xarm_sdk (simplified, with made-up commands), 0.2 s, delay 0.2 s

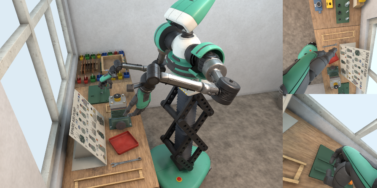R 445 -365 108, 0 -4 -100, 91 -41 2, 8, tips 17 29 106, 18 61 108, 6 43 74, -10 40 66, -21 39 60. L 501 302 450, 32 -85 -41, 8 -41 91, 10, tips 69 -88 87, 29 -109 120, 5 -116 127, -18 -110 121, -41 -93 104. Base. Camera 769 1110 1057, -32 -77 -56, -91 40 -4
right.set_servo_cartesian([445.3, -365.3, 108.1, 179.0, 2.0, 65.6])
right.set_gripper_position(69)
right.move_thumb(17.1, 29.1, 106.5)
right.move_index(18.2, 60.7, 108.0)
right.move_middle(6.2, 43.1, 74.0)
right.move_ring(-10.2, 39.9, 65.8)
right.move_little(-21.1, 38.9, 59.7)
left.set_servo_cartesian([501.0, 301.8, 450.3, 114.5, -3.7, 19.1])
left.set_gripper_position(89)
left.move_thumb(68.9, -87.8, 86.9)
left.move_index(28.9, -109.4, 120.0)
left.move_middle(5.4, -116.3, 127.2)
left.move_ring(-18.3, -109.6, 121.4)
left.move_little(-41.5, -93.0, 104.4)
base.move(0.0, 0.0, 0.0)

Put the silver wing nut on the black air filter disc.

right.set_servo_cartesian([445.8, -449.7, 61.6, 179.7, 0.6, 49.5])
right.set_gripper_position(41)
right.move_thumb(17.6, 32.7, 104.7)
right.move_index(18.1, 58.4, 106.4)
right.move_middle(6.3, 43.1, 73.0)
right.move_ring(-10.4, 39.9, 64.9)
right.move_little(-21.4, 39.5, 58.5)
left.set_servo_cartesian([501.1, 301.8, 450.3, 114.5, -3.7, 19.1])
left.set_gripper_position(86)
left.move_thumb(68.3, -87.2, 86.9)
left.move_index(28.8, -109.6, 120.0)
left.move_middle(5.4, -116.5, 127.2)
left.move_ring(-18.3, -109.8, 121.3)
left.move_little(-41.3, -92.6, 104.5)
